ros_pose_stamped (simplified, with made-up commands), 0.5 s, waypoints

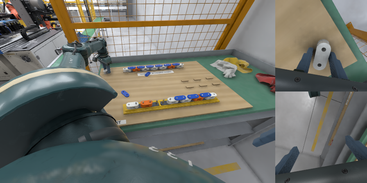R 394 -134 178, 0 0 -100, 0 100 0, 110. L 336 750 28, 0 1 -100, -17 99 1, 38. Base. Head 50 44. Camera 82 63 460, 46 55 -70, 77 -64 0
right_pose: {position: {x: 0.3939, y: -0.1341, z: 0.1777}, orientation: {x: -0.001, y: -1.000, z: 0.000, w: 0.001}}
right_gripper: {position: 0.1100}
left_pose: {position: {x: 0.3356, y: 0.7501, z: 0.0285}, orientation: {x: 0.085, y: -0.996, z: -0.004, w: 0.002}}
left_gripper: {position: 0.0382}
base: {forward: 0.0000, left: 0.0000, turn_left: 0.000}
head: {pan: 0.874, tilt: 0.768}

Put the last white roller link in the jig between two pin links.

right_pose: {position: {x: 0.3939, y: -0.1342, z: 0.1777}, orientation: {x: -0.001, y: -1.000, z: 0.000, w: 0.001}}
left_pose: {position: {x: 0.3355, y: 0.7500, z: 0.0257}, orientation: {x: 0.085, y: -0.996, z: -0.007, w: 0.005}}
left_gripper: {position: 0.0002}
base: {forward: 0.0002, left: -0.0001, turn_left: 0.000}
